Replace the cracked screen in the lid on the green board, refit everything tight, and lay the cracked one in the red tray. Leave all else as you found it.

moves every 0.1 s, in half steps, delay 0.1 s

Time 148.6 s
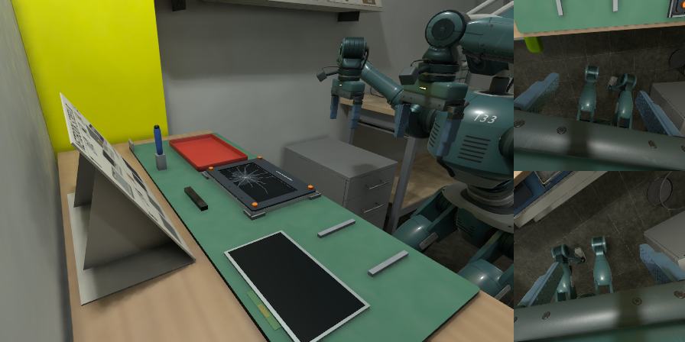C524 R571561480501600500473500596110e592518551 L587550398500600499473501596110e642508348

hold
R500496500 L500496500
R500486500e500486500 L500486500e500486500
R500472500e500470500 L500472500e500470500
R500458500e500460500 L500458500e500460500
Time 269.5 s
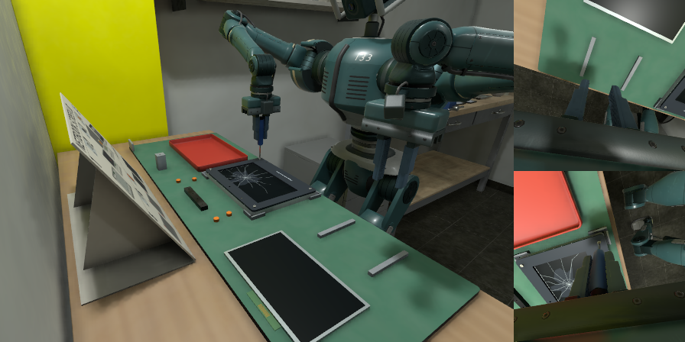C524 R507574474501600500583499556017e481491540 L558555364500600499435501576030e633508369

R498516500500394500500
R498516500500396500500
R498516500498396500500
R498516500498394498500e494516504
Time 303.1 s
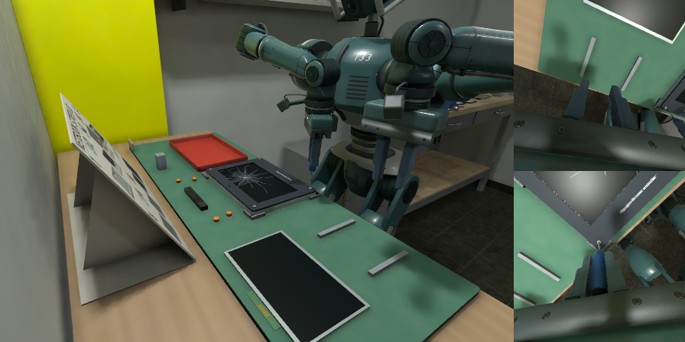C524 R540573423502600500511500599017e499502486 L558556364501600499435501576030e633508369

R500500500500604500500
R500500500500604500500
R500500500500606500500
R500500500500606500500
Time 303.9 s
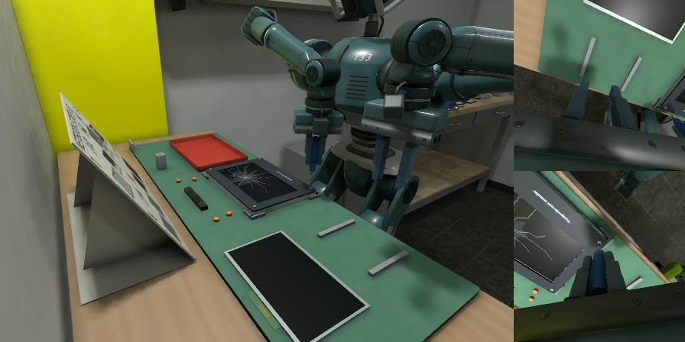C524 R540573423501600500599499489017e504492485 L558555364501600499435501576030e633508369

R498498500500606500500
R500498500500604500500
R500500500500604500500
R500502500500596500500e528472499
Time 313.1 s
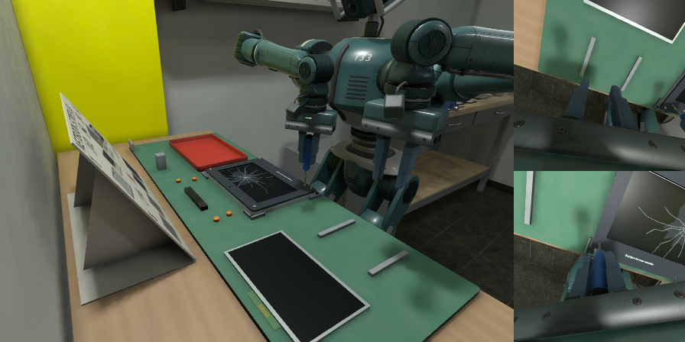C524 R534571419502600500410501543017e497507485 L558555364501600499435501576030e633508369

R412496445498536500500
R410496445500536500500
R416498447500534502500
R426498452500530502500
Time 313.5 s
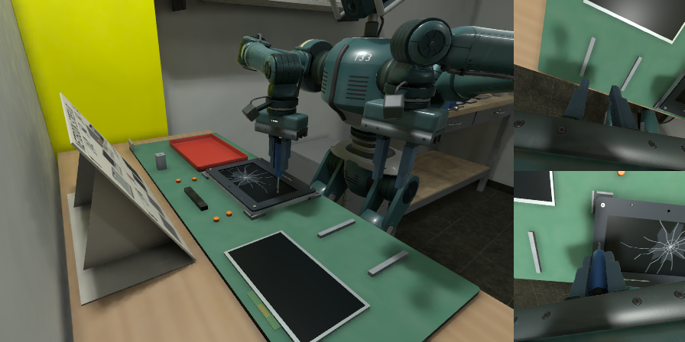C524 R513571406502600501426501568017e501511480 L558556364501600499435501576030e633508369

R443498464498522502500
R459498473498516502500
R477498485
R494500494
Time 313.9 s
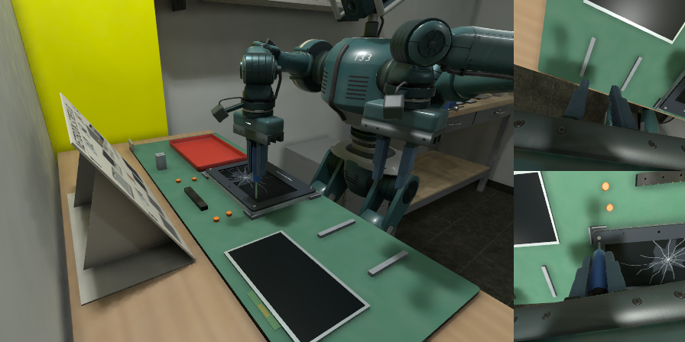C524 R504570400502600500436501577017e508514475 L558556364501600499435501576030e633508369

R500500500500500500500
hold
R500500500500508500500
R500500500500542500500
R500500500500580500500
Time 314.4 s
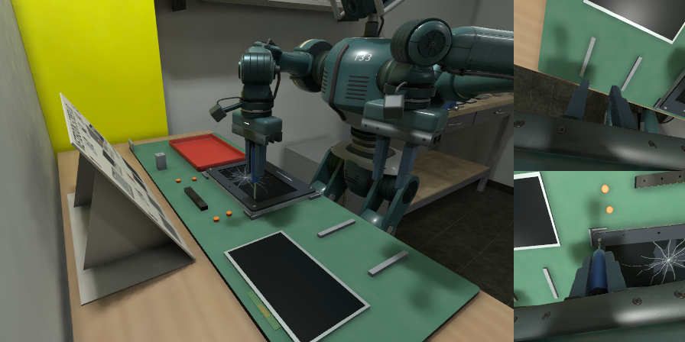C524 R503570400502600500437501578017e508514475 L558556364501600499435501576030e633508369

R500500500500598500500
R500500498500600500500
R500500498500600500500
R502500500500600500500
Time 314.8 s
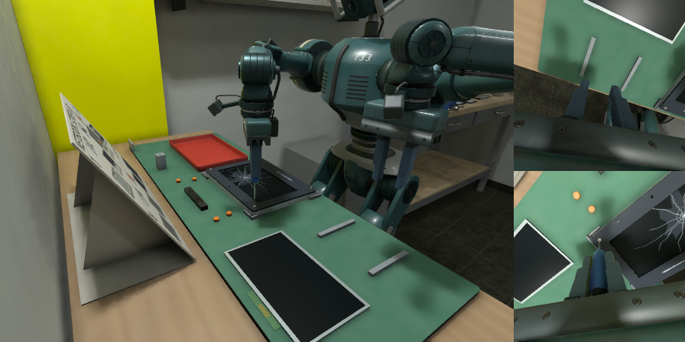C524 R503571400502600500499500600017e508513475 L558556364501600499435501576030e633508369

R500500500500600500500
R498500500500600500500
R500500500500600500500
R500500500500602500500
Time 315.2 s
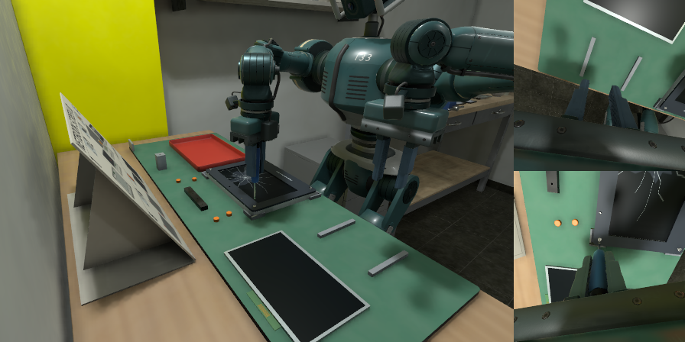C524 R503571400502600500574498567017e509513475 L558556364501600499435501576030e633508369

R500500500500602500500
R500500500500602500500e502490502
R500500500500600500500
R500500500500600500500
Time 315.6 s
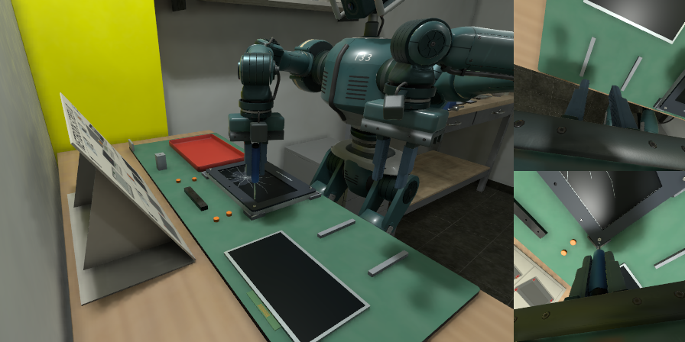C524 R503571400502600500600498506017e509512475 L558556364501600499435501576030e633508369

R500500500500600500500
R500500502500600500500
R500500502500602500500
R498500500500602500500
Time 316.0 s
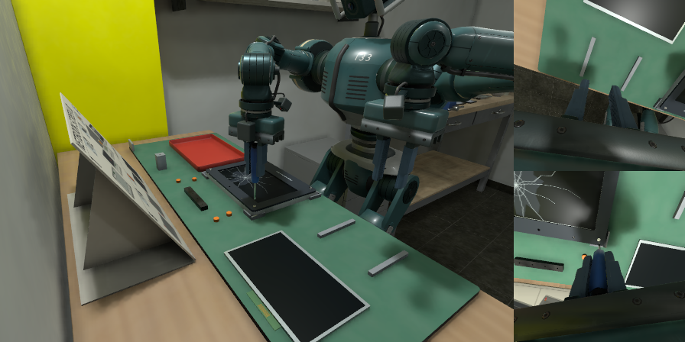C524 R503571400502600500571499429017e509510475 L558556364501600499435501576030e633508369

R500500500500600500500
R502498500500594500500
R500498500500558500500
R500500500500520500500
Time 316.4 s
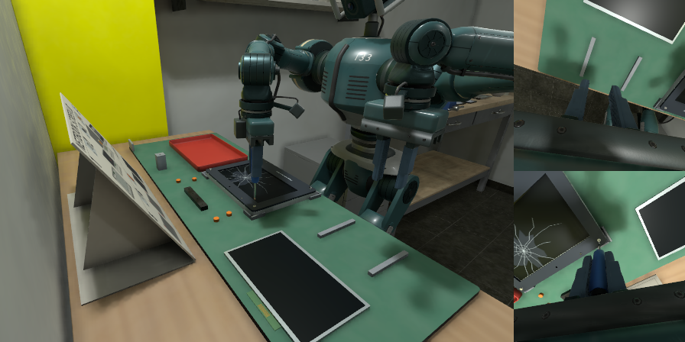C524 R503570400501600500508500400017e509509475 L558556364501600499435501576030e633508369

hold
hold
R498514500
R498528500
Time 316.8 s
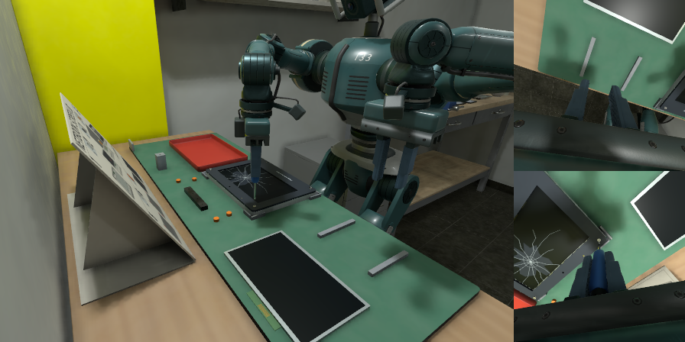C524 R503571400501600500505500400017e509510475 L558556364501600499435501576030e633508369

R500530500
R500524500500502500500
R500512500
hold
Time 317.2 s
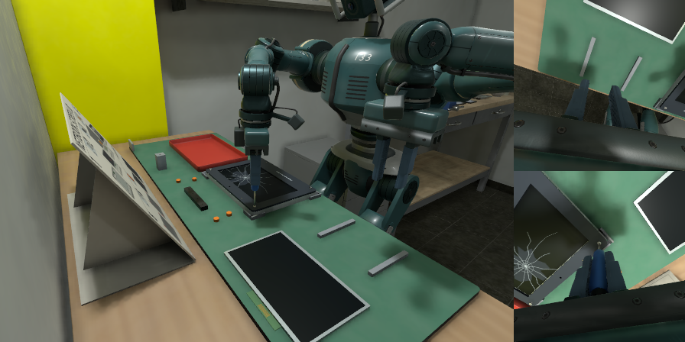C524 R503576400502600500504500400017e509512475 L558555364501600499435501576030e633508369

hold
R500510500500456500500
R500512500500412500500
R500512500500394500500
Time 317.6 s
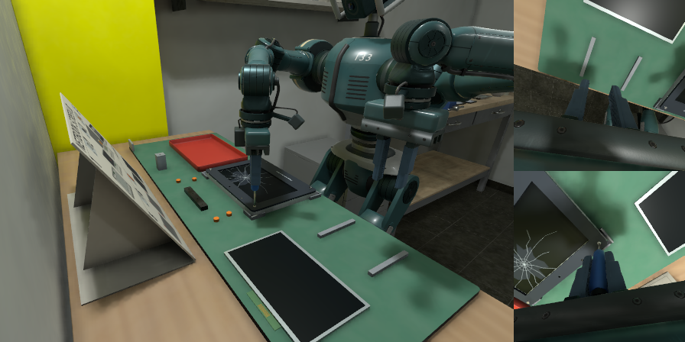C524 R504576400502600500516499401017e508512475 L558556364501600499435501576030e633508369

R500514500500392500500
R500514500502392500500
R500514500502392500500
R500514500500394500500
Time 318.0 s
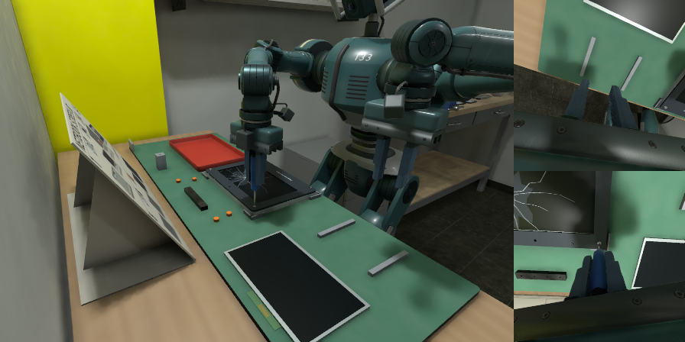C524 R504576400502600500587498451017e508514475 L558555364501600499435501576030e633508369

R500514500500394500500
R500514500500392500500
R500514500500392500500
R500514500500392500500
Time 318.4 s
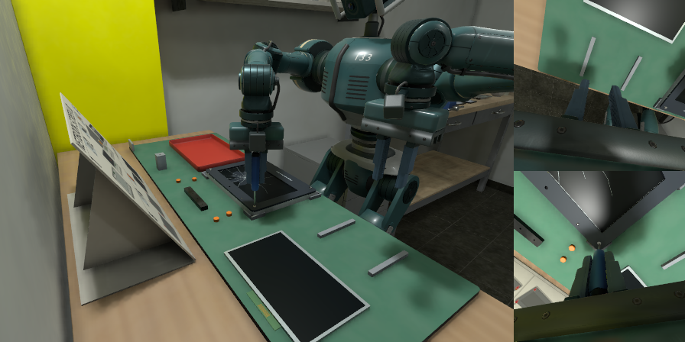C524 R504576400502600500596499527017e507515475 L558555364501600499435501576030e633508369

R500514500502394500500
R500514500502394500500
R500514500500392500500
R498514500500392500500
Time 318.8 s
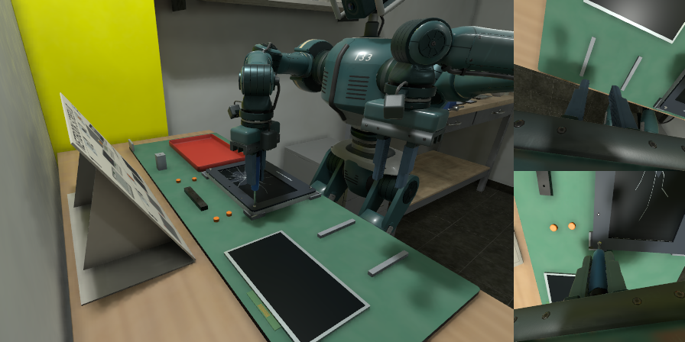C524 R504576400502600500548499587017e507516475 L558555364501600499435501576030e633508369

R498514500500392500500
R500514498500392500500
R500514498500394500500e502502498
R500514498500394502500
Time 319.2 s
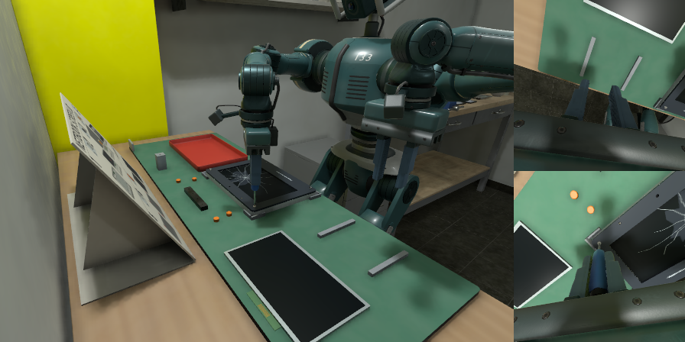C524 R504576400502600500481501598017e507516475 L558555364501600499435501576030e633508369

R500514498500394502500
R500514498500392500500
R498514498500400500500
R500514498500436500500
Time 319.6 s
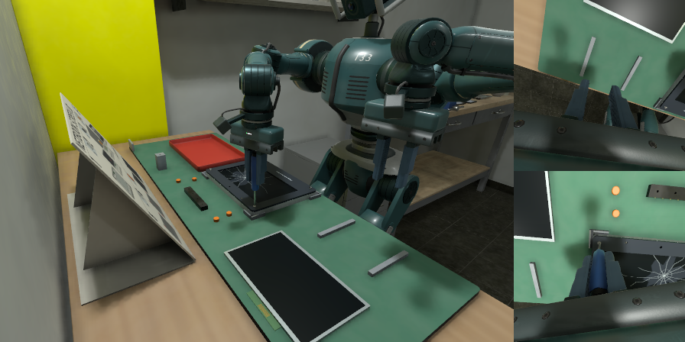C524 R504576400501600500412501547017e507516475 L558555364501600499435501576030e633508369

hold
hold
hold
R500502500
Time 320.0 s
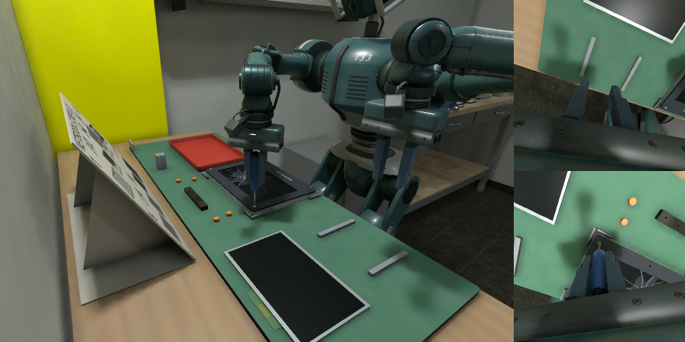C524 R504576400501600500405501530017e507516475 L558555364501600499435501576030e633508369

R500490500500506500500
R500488500500542500500
R500492500500582500500
R500498500500600498500
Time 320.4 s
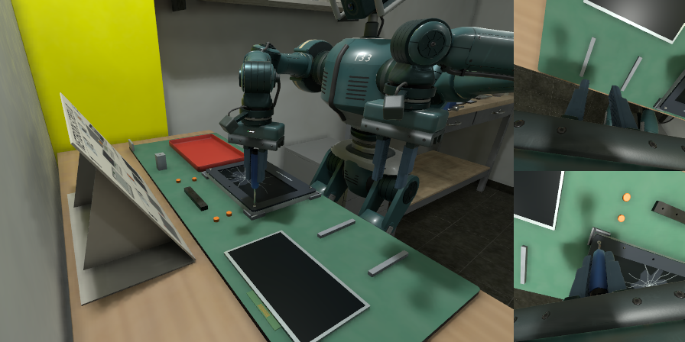C524 R504574400501600500414501550017e507515475 L558556364501600499435501576030e633508369

R500500500500604498500
R498500500500606500500
R500500500500604500500
R500500500500604500500
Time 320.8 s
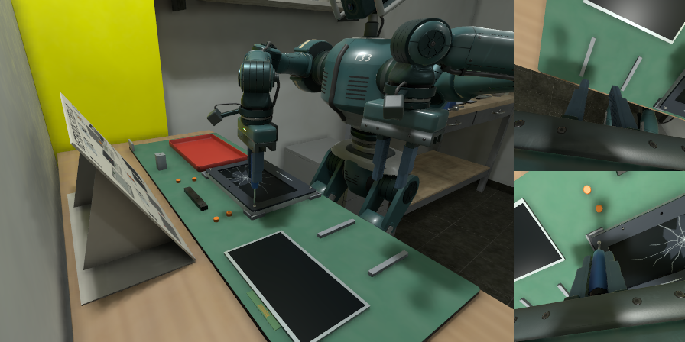C524 R503574400502600500484500599017e507515475 L558555364501600499435501576030e633508369

R500500500500604500500
R500500500500604500500
R500500500500604500500
R500500500500604500500
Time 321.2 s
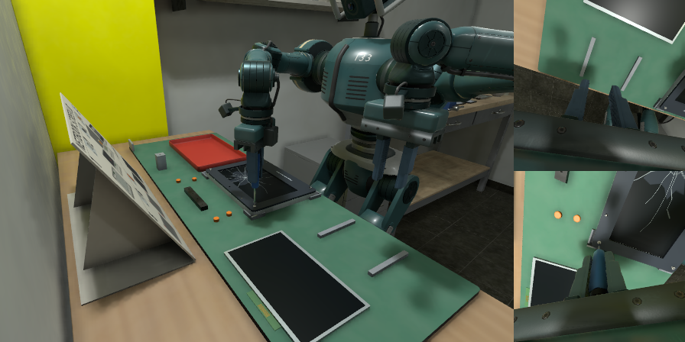C524 R503574400502600500550499587017e508514475 L558556364501600499435501576030e633508369

R500500500500606500500
R500500500500604500500
R500500500500604500500
R500500500500604500500
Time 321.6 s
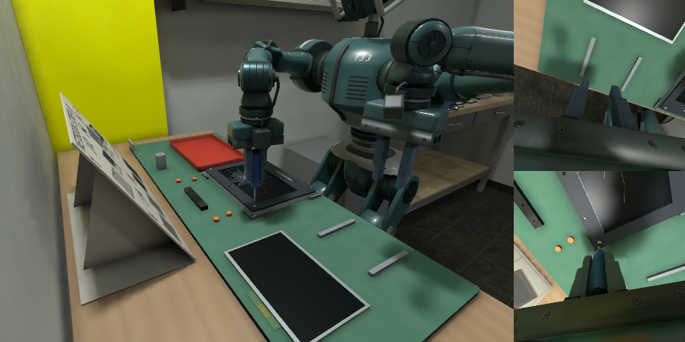C524 R503574400502600500599498516017e508514475 L558556364501600499435501576030e633508369

R500500500500604500500e504488500
R500500500500606500500
R502500500500606500500
R502500500500604500500
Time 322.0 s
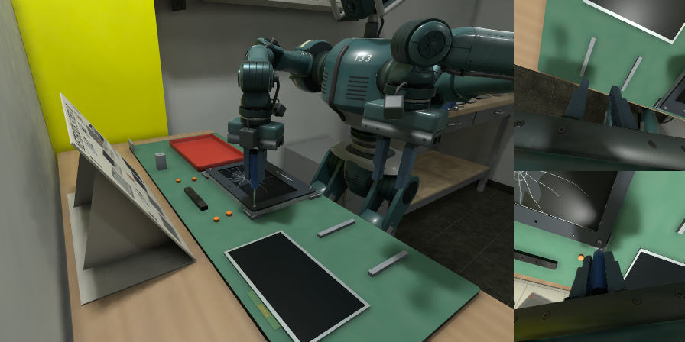C524 R504574400502600500581498441017e508512475 L558556364501600499435501576030e633508369

R500500500500604500500
R500500500500604500500
R500500500500604500500
R500500500500604500500
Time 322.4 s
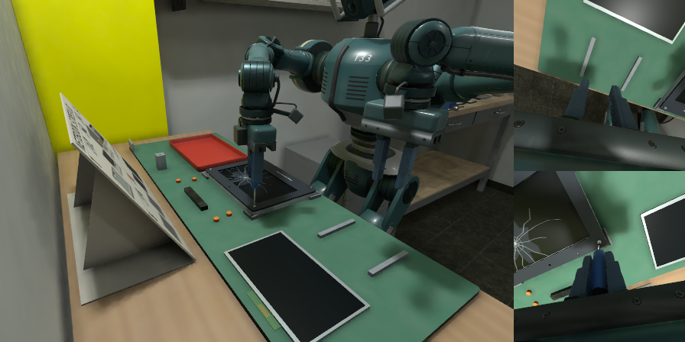C524 R504574400501600500525499403017e509511475 L558556364501600499435501576030e633508369

R500502500500598500500
R500510500500562500500
R500518500500514500500
R500516500500460500500
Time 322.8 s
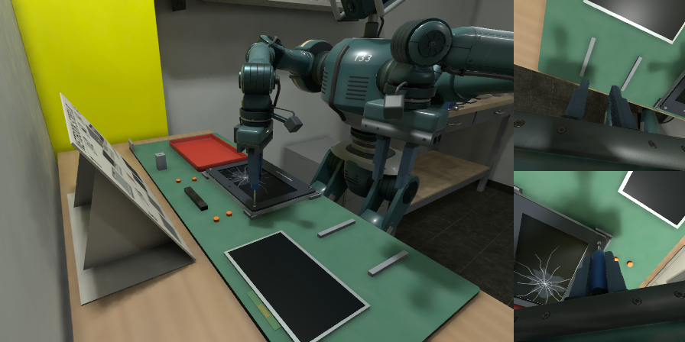C524 R504575400501600500470500405017e509510475 L558556364501600499435501576030e633508369

R500512500500418500500
R500512500502398500500
R500512500502392500500
R500512500500392500500
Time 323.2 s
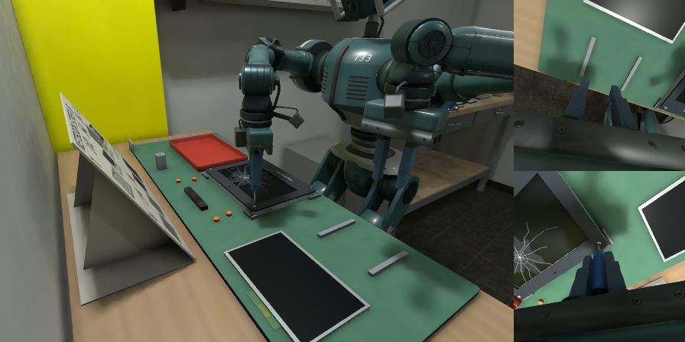C524 R504576400501600500528500404017e509512475 L558556364501600499435501576030e633508369

R500512500500392498500
R500512500502392500500
R500512500502394500500
R500512500500394500500
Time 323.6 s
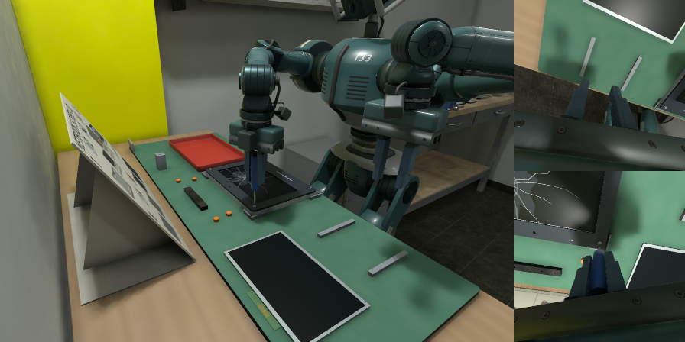C524 R504576400501600500588499453017e508513475 L558556364501600499435501576030e633508369

R500512500500392500500
R500512500500392500500
R500512500502392500500
R500512500502392500500
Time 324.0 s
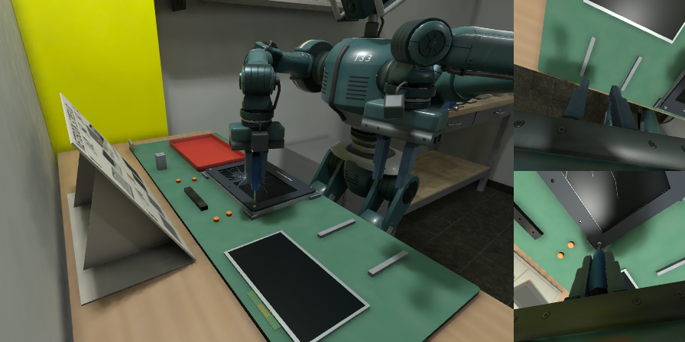C524 R504576400501600500592499538017e508514475 L558555364501600499435501576030e633508369

R500512500500392500500
R498512500500394498500
R498512500502394498500
R500512500502392500500
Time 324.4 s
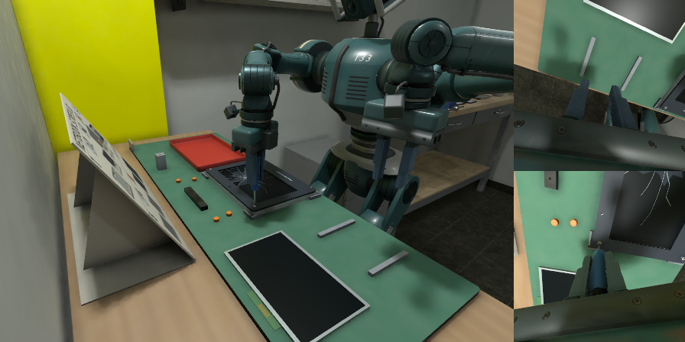C524 R503576400502600500547499588017e507515475 L558555364501600499435501576030e633508369

R500512500500392502500
R500512500500394500500
R500512500500394500500
R500512498500392500500
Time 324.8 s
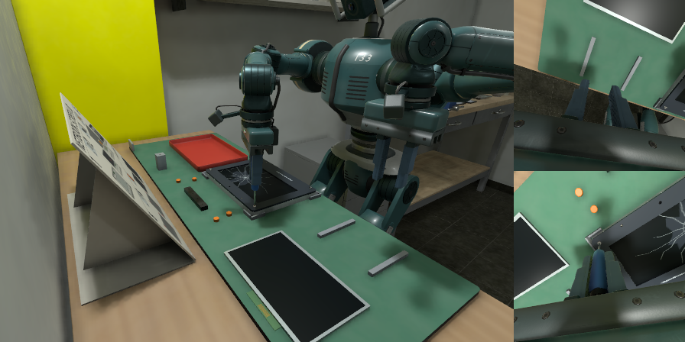C524 R504576400501600500471501596017e507516475 L558555364501600499435501576030e633508369

R500512498502392500500e504502500
R500512498502394500500
R500512500500400500500
R500512500500436498500
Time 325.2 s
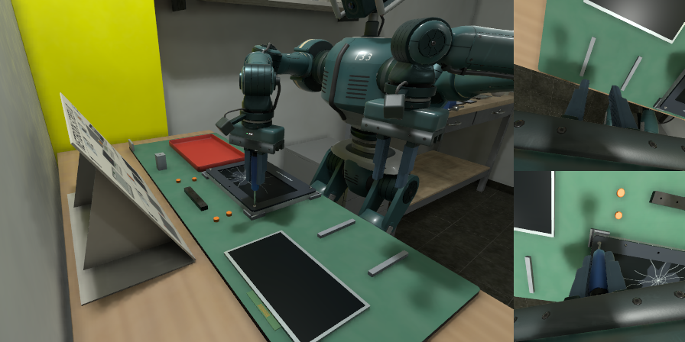C524 R504575400501600500408501540017e507516475 L558555364501600499435501576030e633507369

hold
hold
R500512500500498500500
hold
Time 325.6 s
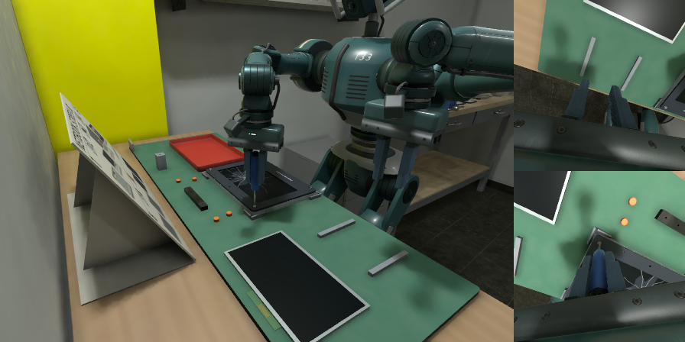C524 R504575400502600500405501530017e507516475 L558555364501600499435501576030e633507369

hold
R500500498
R500490500500506500500
R500488500500542500500
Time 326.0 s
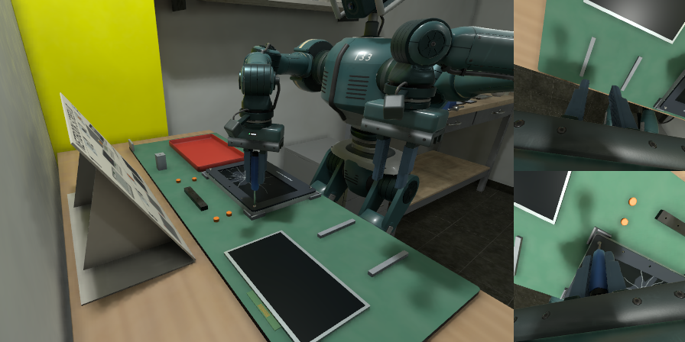C524 R504575400502600500405501531017e507516475 L558556364501600499435501576030e634508369

R500492500500582500500
R500498500500602500500
R500500500500604500500
R500500500500604500500
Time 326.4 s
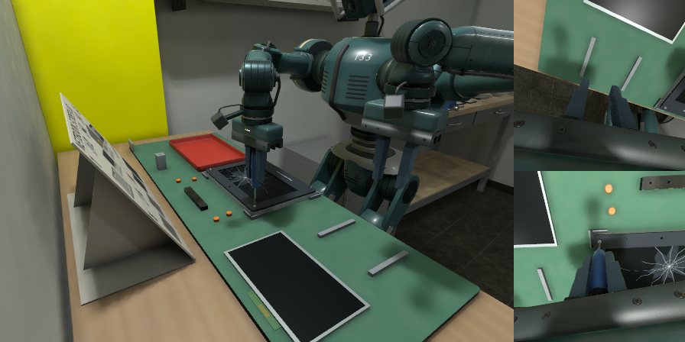C524 R504574400501600500447500585017e508515475 L558556364501600499435501576030e633507369

R500500500498604500500
R500500500498604500500
R498500500500606498500
R500500500500604498500
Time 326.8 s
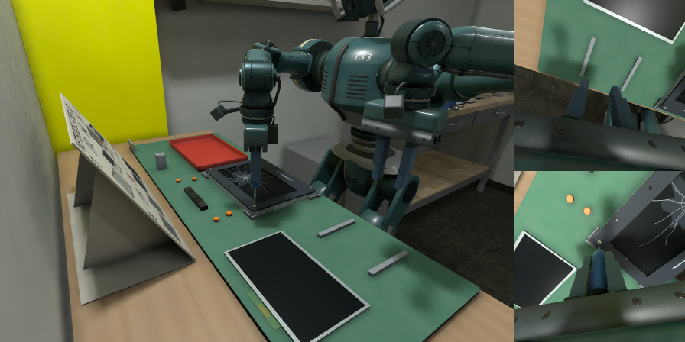C524 R504574400501600500513500599017e507514475 L558556364501600499435501576030e633507369

R500502500500604500500
R500500500500604500500
R500500500500604500500
R500500500500604500500
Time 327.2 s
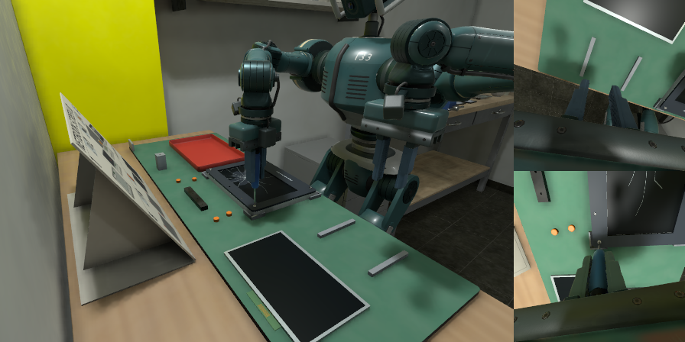C524 R504574400502600500579499561017e507514475 L558556364501600499435501576030e633507369

R500500500500606500500
R500500500500606500500e506488496
R500500500500604500500
R500498500500604500500
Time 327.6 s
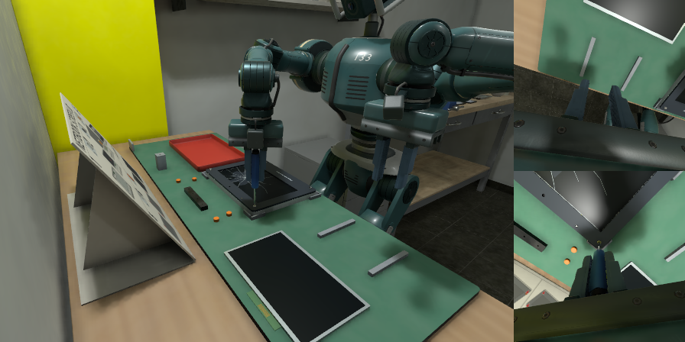C524 R503574400501600500599499486017e508513475 L558556364501600499435501576030e633508369

R500500500500604500500
R500500500500606500500
R500500500500606500500
R500500500500604500500
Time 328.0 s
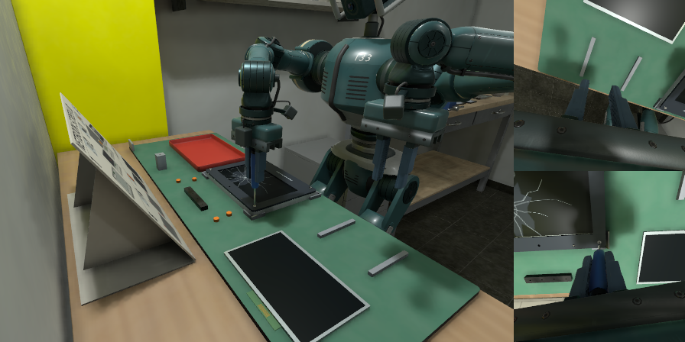C524 R503574400501600500560499420017e509511475 L558556364501600499435501576030e633508369

R500500500500604500500
R500500500500604500500
R500502500500598500500
R500510500500562500500
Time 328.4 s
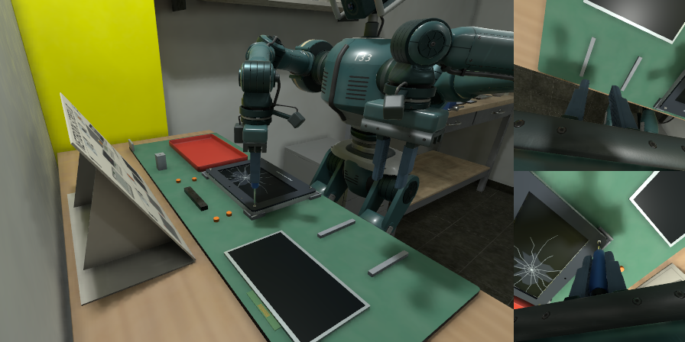C524 R504574400501600500487500401017e509510475 L558556364501600499435501576030e633508369

R500518500500514500500
R500516500500458500500
R500510500500416500500
R500510500500398498500
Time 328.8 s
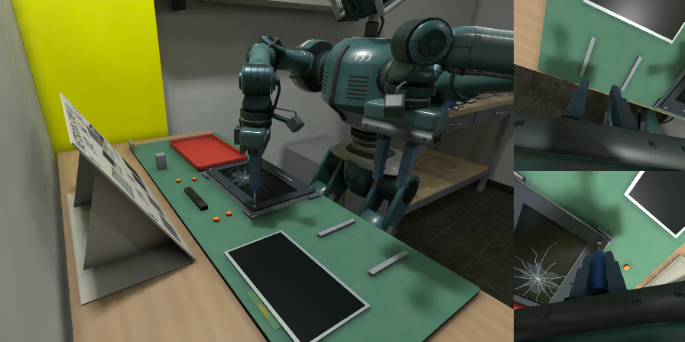C524 R504575400501600500490500400017e509511475 L558555364501600499435501576030e633508369

R500512500500394500500
R500512500500394500500
R500512500502392500500
R500512500502392500500
